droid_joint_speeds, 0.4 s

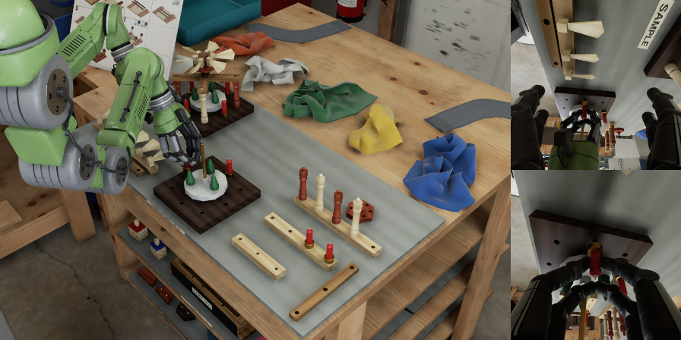R joints -36 13 20 75 88 155 127, 478 -26 955, 10 -41 -91, 97 25 0, 7, tips 18 -12 146, 18 11 146, -18 4 145, -18 -6 145. L joints 10 -14 60 63 158 140 -48, 492 141 1007, 4 -50 -87, 100 9 0, 126, tips 18 74 147, 18 -74 147, -18 -74 147, -18 74 147. Torso joints 825. Base. Camera -177 -999 1885, 51 57 -64, 73 -68 -2

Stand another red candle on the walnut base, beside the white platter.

[0.00, 0.03, -0.09, 0.02, 0.09, -0.10, 0.10, 1.00, 0.000, 0.000, 0.000, 0.000, 0.000, 0.000, 0.000, 0.000, 0.000, 0.000, 0.000, 0.000, 0.00, 0.00, 0.00, 0.00, 0.00, 0.00, 0.00, 0.00, 0.000, 0.000, 0.000, 0.000, 0.000, 0.000, 0.000, 0.000, 0.000, 0.000, 0.000, 0.000, 0.000, 0.000, 0.000, 0.000]
